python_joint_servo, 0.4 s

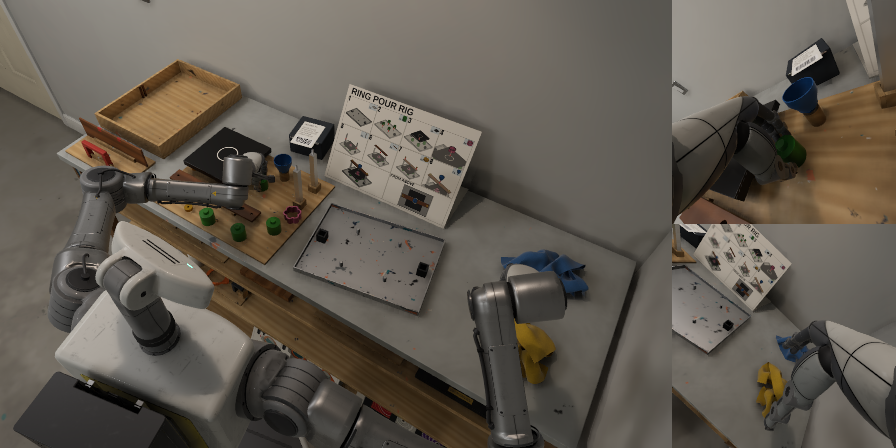R joints -12 78 56 127 90 -99 25, 396 -555 1124, 0 0 -100, 100 0 0, 104, tips 9 -10 133, 26 112 135, 7 113 135, -11 43 72. L joints 65 50 -72 107 30 -83 93, 733 190 899, 17 5 -98, -94 -29 -17, 38, tips 14 -23 134, 26 -77 136, 7 -77 136, -11 -43 70. Torso joints 654. Base. Camera -206 -425 2002, 60 23 -77, 35 -94 0
right.servo_j([-0.217, 1.355, 0.980, 2.219, 1.566, -1.727, 0.432])
right.gripper.move(0.104)
right.move_thumb(0.009, -0.010, 0.133)
right.move_index(0.026, 0.112, 0.135)
right.move_middle(0.007, 0.113, 0.135)
right.move_ring(-0.011, 0.043, 0.072)
left.servo_j([1.143, 0.873, -1.265, 1.860, 0.520, -1.443, 1.622])
left.gripper.move(0.038)
left.move_thumb(0.014, -0.023, 0.134)
left.move_index(0.026, -0.077, 0.136)
left.move_middle(0.007, -0.077, 0.136)
left.move_ring(-0.011, -0.043, 0.070)
torso.move(0.654)
base.move(0.000, 0.000, 0.000)

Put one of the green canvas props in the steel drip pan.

left.servo_j([1.143, 0.873, -1.264, 1.860, 0.521, -1.443, 1.621])
left.gripper.move(0.019)
left.move_thumb(0.017, -0.060, 0.122)
left.move_index(0.024, -0.061, 0.131)
left.move_middle(0.006, -0.060, 0.129)
left.move_ring(-0.011, -0.044, 0.066)
